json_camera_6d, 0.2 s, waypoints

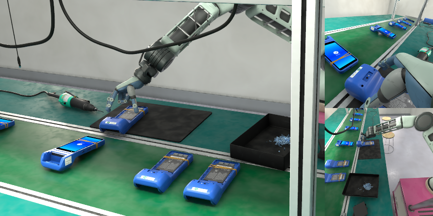R -133 4 1799, -10 99 -13, -96 -6 29, 81, tips 13 -10 103, 20 89 104, 5 89 105, -8 34 55, -18 33 50. Camera 1496, -8 -92 -38
{"arm": {"position": [-0.133, 0.004, 1.799], "rotation": [-0.275, -0.153, -0.949, -0.956, -0.063, 0.287], "gripper": 0.081, "thumb": [0.013, -0.010, 0.103], "index": [0.020, 0.089, 0.104], "middle": [0.005, 0.089, 0.105], "ring": [-0.008, 0.034, 0.055], "little": [-0.018, 0.033, 0.050]}}

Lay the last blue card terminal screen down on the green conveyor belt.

{"arm": {"position": [-0.141, -0.001, 1.812], "rotation": [-0.270, -0.151, -0.951, -0.958, -0.059, 0.282], "gripper": 0.081, "thumb": [0.013, -0.009, 0.104], "index": [0.020, 0.090, 0.104], "middle": [0.005, 0.088, 0.105], "ring": [-0.009, 0.034, 0.055], "little": [-0.018, 0.033, 0.049]}}
